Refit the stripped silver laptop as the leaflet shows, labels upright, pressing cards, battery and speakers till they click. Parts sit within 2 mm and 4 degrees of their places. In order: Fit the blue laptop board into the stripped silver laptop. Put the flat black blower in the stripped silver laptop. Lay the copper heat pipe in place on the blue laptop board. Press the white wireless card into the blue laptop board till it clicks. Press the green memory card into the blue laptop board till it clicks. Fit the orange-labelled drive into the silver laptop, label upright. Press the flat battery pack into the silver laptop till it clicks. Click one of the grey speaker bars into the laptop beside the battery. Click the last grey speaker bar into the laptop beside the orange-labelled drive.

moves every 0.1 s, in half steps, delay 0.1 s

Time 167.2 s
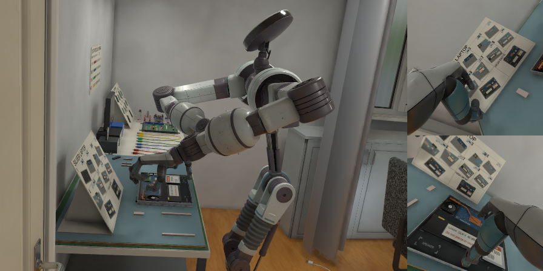C515 R486665688496600500400496494076t521494654i522626654m508554593e460598789 L458648601465592480592530475016t524468633i526416635m509446593e586545555

R462490582495494513500t500509499i500491500e506460602
R455486596495492515500t500509500i500490500e513452624
R453490607495492515500t500509500i500490500e524454640
R450490610494490517500t500511500i500490500e537452647
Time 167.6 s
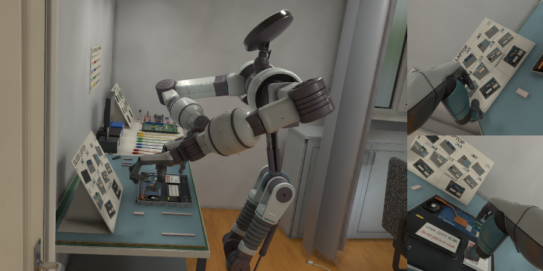C515 R478663705487599496401487490056t521507653i522613655m508554593e462591807 L458648601465592480592530475016t524468633i526416635m509446593e586546555

R450492610495490515500t500511500i500490500e552448650
R448494611498488512500t500510500i500490500e565450651
R446494610499488508500t500509500i500489500e578446649
R447502613501488503500t500508500i500489500e589448644
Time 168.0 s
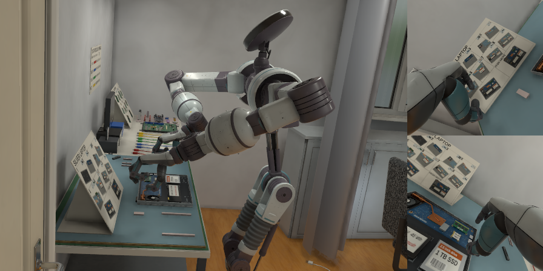C515 R467661726478597492404477483037t521520653i522600655m508554593e471581837 L458647601465591480592530475016t524468633i526416635m509446593e586545555

R443502611503488499500t500499500i500498500e597444632
R443504611504488495500t501508499i501491499m500500497e602444619
R443504607506488489500t501500500i500498500m501500500e606460606
R443508607507490486500t500501500m500500501e603476592
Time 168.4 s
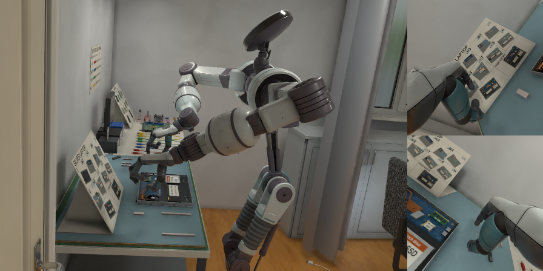C515 R456662748480598492406479475025t522527653i522590654m508554591e489570863 L458647601465591480592530475016t524468633i526416635m509446593e586545555

R443510605508490484500t500508499i501491499m500500499e589474572
R446512602507490481500t499500500i500499500m500500501e576478555
R449510590506492483500t500504500i500496500m500501500e562488541
R456512580505494485500t500496501i499504501m500501502
